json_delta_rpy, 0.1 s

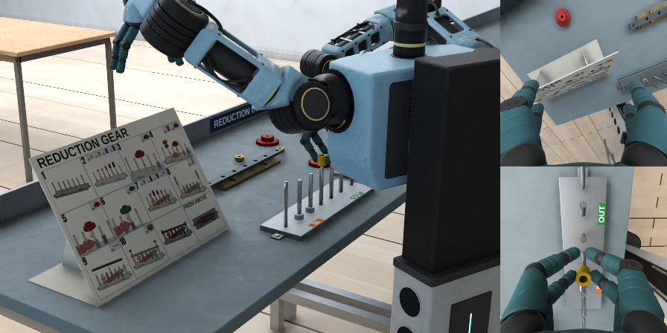R 343 -23 137, 7 -16 -98, -91 -42 1, 5, tips 19 -12 130, 19 9 129, -19 16 131, -19 -17 131. L 431 382 388, 0 0 -100, 0 -100 0, 112, tips 19 66 131, 19 -66 131, -19 -66 131, -19 66 131. Base. Camera -1076 1028 733, 81 -48 -34, -51 -86 0

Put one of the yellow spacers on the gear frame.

{"right": {"position": {"x": -0.4, "y": -0.2, "z": -5.1}, "grip": 0.00, "thumb": {"thumb_x": 0.0, "thumb_y": 5.9, "thumb_z": -2.3}, "index": {"index_x": 0.0, "index_y": -8.6, "index_z": -4.1}, "middle": {"middle_x": 0.0, "middle_y": -7.7, "middle_z": -4.8}, "ring": {"ring_x": 0.0, "ring_y": 8.6, "ring_z": -4.6}}}
